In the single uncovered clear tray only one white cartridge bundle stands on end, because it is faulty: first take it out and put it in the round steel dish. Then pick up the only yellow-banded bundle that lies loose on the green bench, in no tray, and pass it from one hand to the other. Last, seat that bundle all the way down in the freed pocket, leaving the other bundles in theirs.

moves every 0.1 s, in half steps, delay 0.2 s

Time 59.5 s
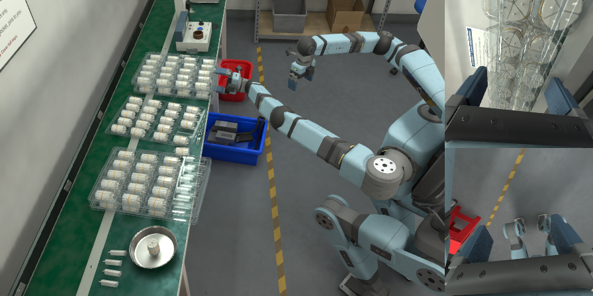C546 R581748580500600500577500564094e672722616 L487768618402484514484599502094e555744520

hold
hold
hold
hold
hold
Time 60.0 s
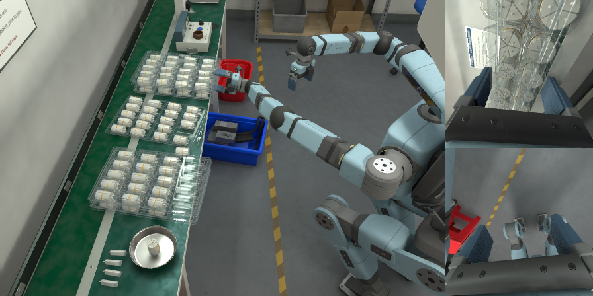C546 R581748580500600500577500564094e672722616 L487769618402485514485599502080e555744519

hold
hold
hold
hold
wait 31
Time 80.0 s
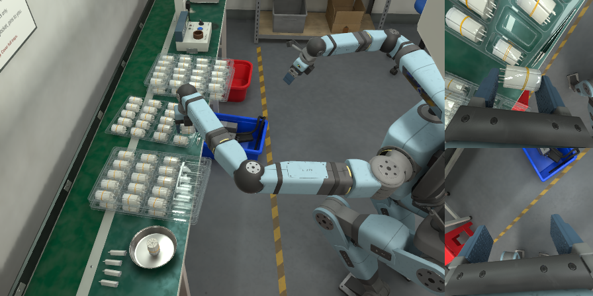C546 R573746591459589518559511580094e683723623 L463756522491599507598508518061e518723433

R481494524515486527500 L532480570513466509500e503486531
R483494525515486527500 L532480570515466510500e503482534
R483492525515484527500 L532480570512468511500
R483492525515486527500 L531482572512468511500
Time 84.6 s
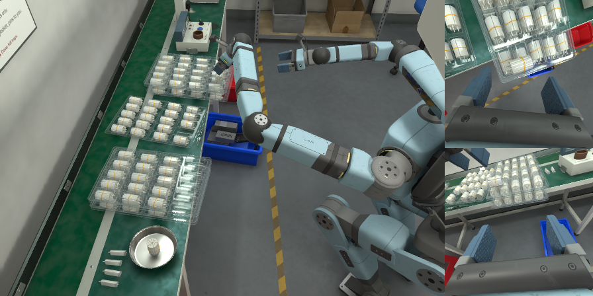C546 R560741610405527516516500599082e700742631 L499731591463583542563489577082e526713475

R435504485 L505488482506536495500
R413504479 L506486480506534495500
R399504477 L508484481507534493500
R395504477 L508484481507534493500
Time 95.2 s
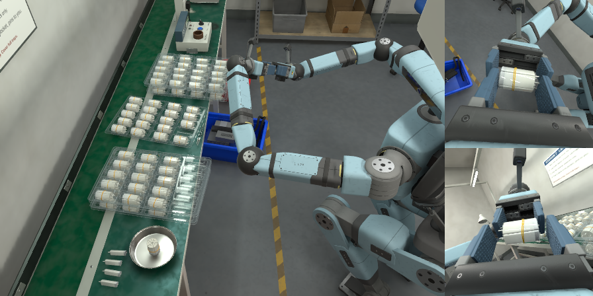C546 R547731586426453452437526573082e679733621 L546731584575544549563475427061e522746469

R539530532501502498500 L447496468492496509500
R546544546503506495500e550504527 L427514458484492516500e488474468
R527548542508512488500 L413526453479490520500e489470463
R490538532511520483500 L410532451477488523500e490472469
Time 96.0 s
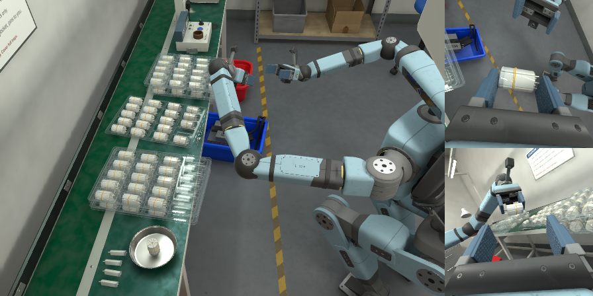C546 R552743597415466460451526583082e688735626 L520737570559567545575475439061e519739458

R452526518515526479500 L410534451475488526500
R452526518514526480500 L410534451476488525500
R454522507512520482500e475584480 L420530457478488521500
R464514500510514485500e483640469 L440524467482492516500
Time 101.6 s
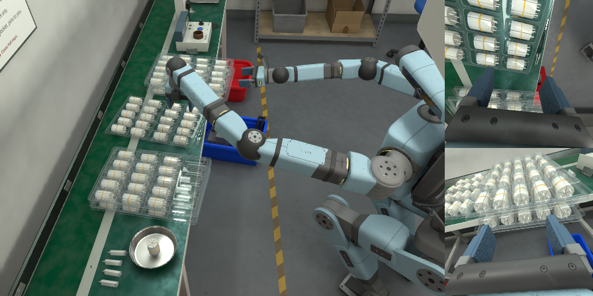C546 R517761611403517517517500599082e663750609 L457740534501600500597499475074e521718462

R457502507
R465500505
R472500505
R475502505
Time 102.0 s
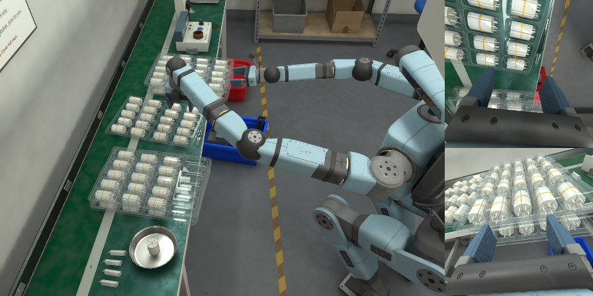C546 R508761612403517516517500599082e654745600 L457740534501600500597499475074e521718462

R473506504
R473508504499500497500
R473502508500500500500
R476498510e457504425
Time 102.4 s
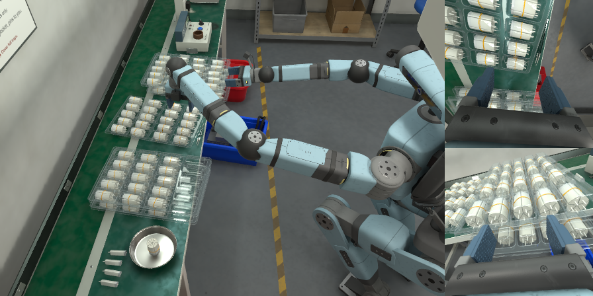C546 R502762613403518516517500599082e646741591 L457740534501600500597499475074e521718462

R482494502e464526432
R489496498e479518456
R500504500
R514510500
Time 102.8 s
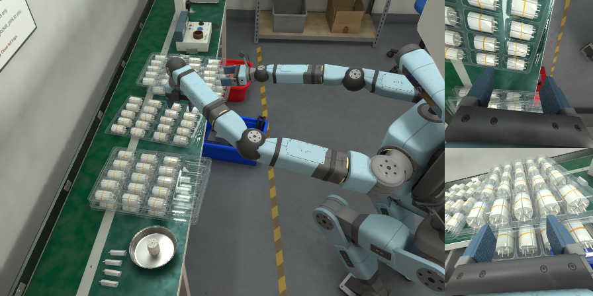C546 R498760614403517516516500599082e637740576 L457740534501600500597499475074e521718461

R528502498
R537496492
R555498487e575528602
R575498486e595556606
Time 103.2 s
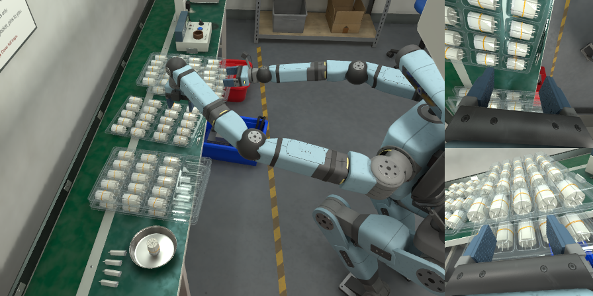C546 R502761614403517517517500599082e642738586 L457740534501600500597499475074e521718462

R576494491e586558583
R559494492e560550551
R534498492e534534525
L500502500
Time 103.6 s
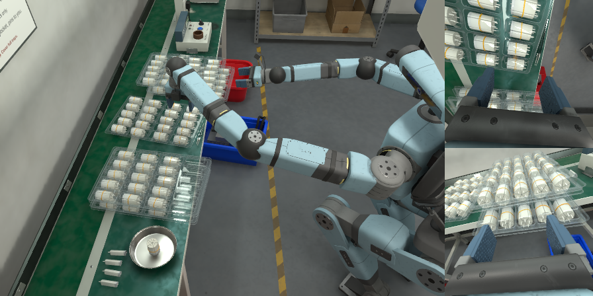C546 R516761611403517517517500599082e660747606 L457740534501600500597499475074e521718462

hold
R500500500
hold
R492512502
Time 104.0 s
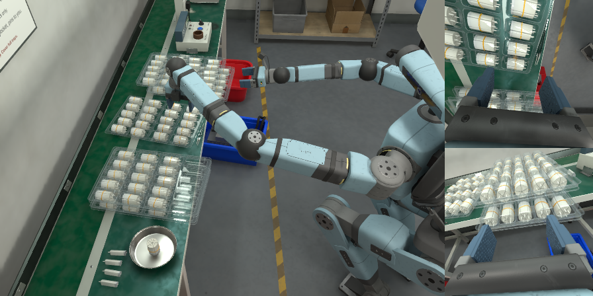C546 R519761610403517517517500599082e664751609 L457740534501600500597499475074e521718462

R479532503e478530475 L500500500
R468546505e469548460
R463550508e465542452
R462536506e461522451
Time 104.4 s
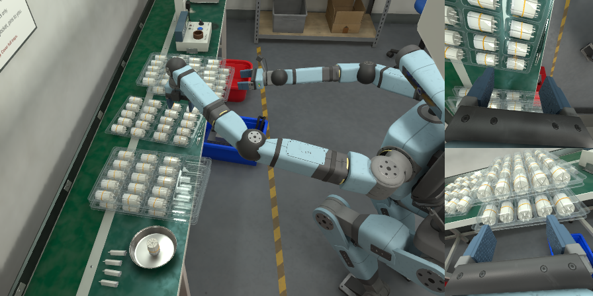C546 R516765611403517516517500599082e662754607 L457740534501600500597499475074e521718461

R465518505e461496459
R468506505e463480462
R469502506
R469502503
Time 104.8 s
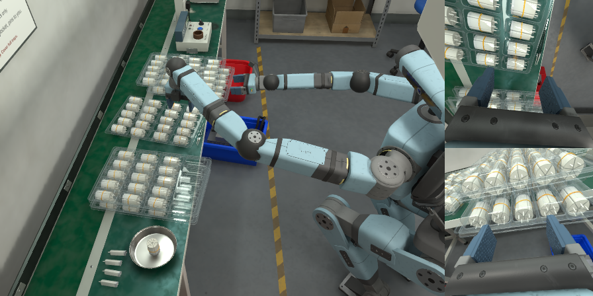C546 R508772612403517516516500599082e654758597 L457740534501600500597499475074e521718462

R469504503
R474522506499500497500
R479524510499502497500
R479498505500500500500
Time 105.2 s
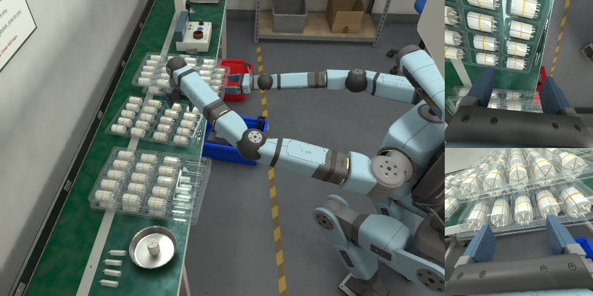C546 R502772613403517516517500599082e645751587 L457740534500600500597500475074e521718461

R486486500
R497494498
R511516502499502497500
R516508499
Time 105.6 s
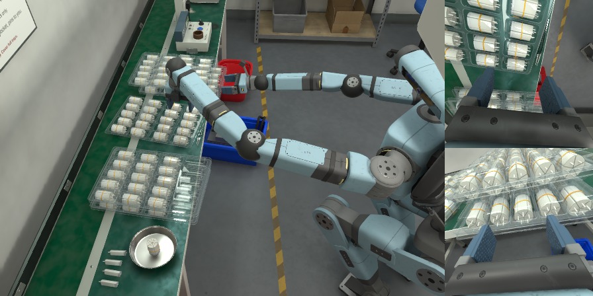C546 R499772614403517516516500599082e637747574 L457740534501600500597499475074e521718462

R517490490500498500500
R520478489
R528484495
R549486495e567578565
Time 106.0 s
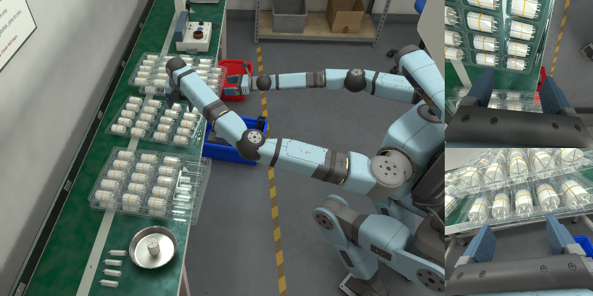C546 R502773613403518516516500599082e643748585 L457740534501600500597499475074e521718461

R569482494e582586568
R578480493501500503500e581566562
R572484486e573548550
R558492489
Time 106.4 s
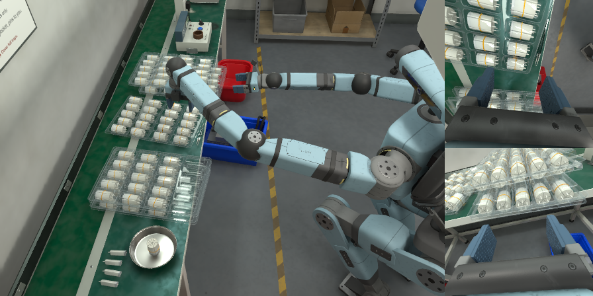C546 R514769612403518516517500599082e657763599 L457740534501600500597499475074e521718462

R540496491
R517500492
hold
R499502497
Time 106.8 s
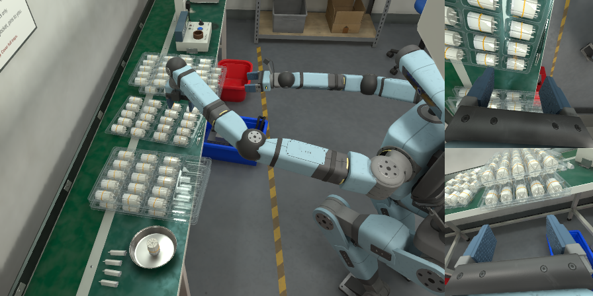C546 R526767610403517517517500599082e669771607 L457740534501600500597499475074e521718462

hold
hold
hold
hold
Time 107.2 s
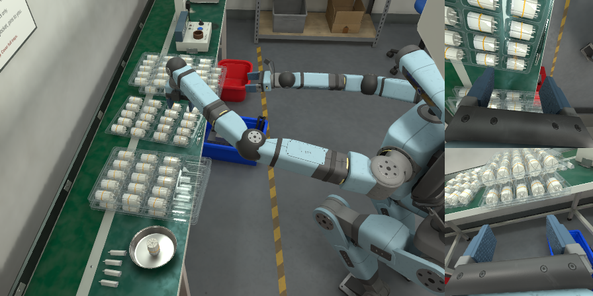C546 R526767609403517516516500599082e670771608 L457740534501600500597499475074e521718462

hold
hold
hold
hold
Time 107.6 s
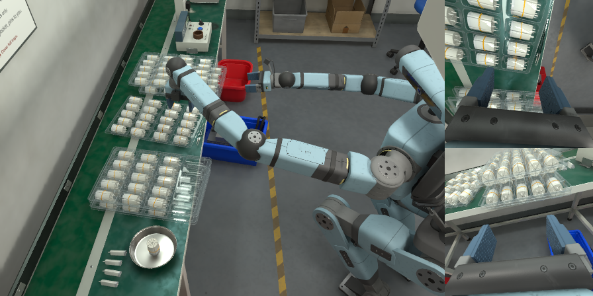C546 R526767609403517516516500599082e670771608 L457740534501600500597499475074e521718462

hold
hold
hold
hold
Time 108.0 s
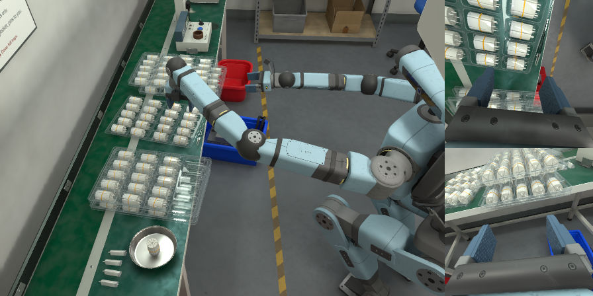C546 R526767609403517516516500599082e670771608 L457740534501600500597499475074e521718462

done
